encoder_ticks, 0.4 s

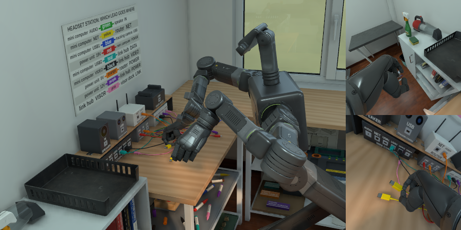R joints 106 49 -118 128 -140 76 -58, 468 -188 45, 8 16 -98, 89 -46 0, 0, tips 18 40 106, 19 53 108, 7 45 63, -10 43 56, -22 42 51. L joints 138 81 -101 140 -108 100 -61, 400 335 268, 35 -22 -91, -53 -85 0, 7, tips 17 -31 107, 18 -62 108, 6 -43 74, -10 -40 66, -22 -39 60. Torso joints 191. Base. Camera 331 1512 907, 6 -92 -38, -100 -5 -6
3256,2607,709,3503,461,2912,1391,0,18,40,106,19,53,108,7,45,63,-10,43,56,-22,42,51,3618,2972,899,3644,814,3187,1351,7,17,-31,107,18,-62,108,6,-43,74,-10,-40,66,-22,-39,60,191,0,0,2048

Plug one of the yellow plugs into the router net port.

3282,2601,759,3493,549,3033,1516,0,23,67,82,26,27,84,7,44,63,-10,43,56,-21,42,51,3619,2972,899,3644,815,3187,1350,6,17,-31,107,17,-63,107,6,-44,74,-10,-40,67,-22,-39,60,191,0,0,2048
